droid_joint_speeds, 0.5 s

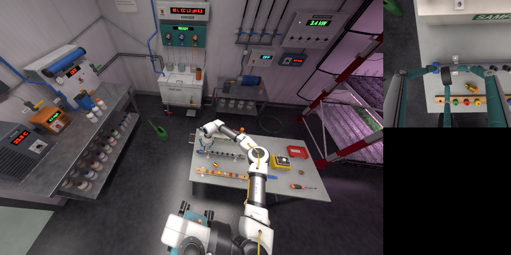R joints 94 8 -113 62 -76 71 -16, 598 62 106, 0 1 -100, -38 -92 -1, 61, tips 0 -37 200, 32 18 199, -32 19 199. Torso joints 460. Base. Camera 52 18 1118, 58 18 -80, 30 -96 0

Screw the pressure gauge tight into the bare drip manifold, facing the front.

[-0.06, 0.01, 0.11, -0.04, -0.09, 0.08, -1.97, 0.65, 0.000, 0.000, 0.000, 0.000, 0.000, 0.000, 0.000, 0.000, 0.000, 0.000, 0.000, 0.000, 0.000]
